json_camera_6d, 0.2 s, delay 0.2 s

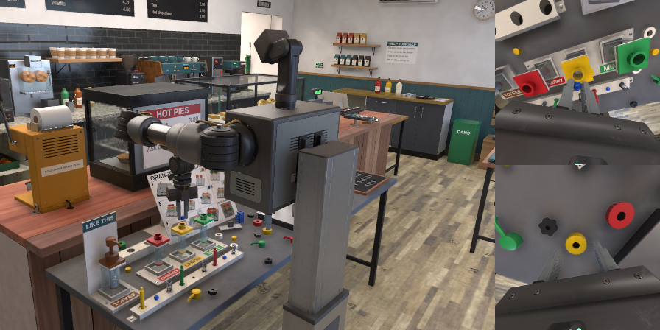R 93 270 1908, -3 96 29, -6 -29 96, 58. L -251 195 1601, -3 96 29, 92 -9 39, 15. Base. Camera 856, 3 -96 -29
{"right": {"position": [0.093, 0.270, 1.908], "rotation": [-0.998, -0.016, -0.065, -0.058, -0.290, 0.955], "gripper": 0.058}, "left": {"position": [-0.251, 0.195, 1.601], "rotation": [-0.395, -0.281, 0.875, 0.918, -0.086, 0.387], "gripper": 0.015}, "base": [0.000, 0.000, 0.000]}

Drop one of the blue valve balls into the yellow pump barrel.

{"right": {"position": [0.093, 0.271, 1.908], "rotation": [-0.998, -0.016, -0.065, -0.058, -0.290, 0.955], "gripper": 0.058}, "left": {"position": [-0.255, 0.202, 1.610], "rotation": [-0.395, -0.281, 0.875, 0.918, -0.085, 0.387], "gripper": 0.013}, "base": [0.000, 0.000, 0.000]}
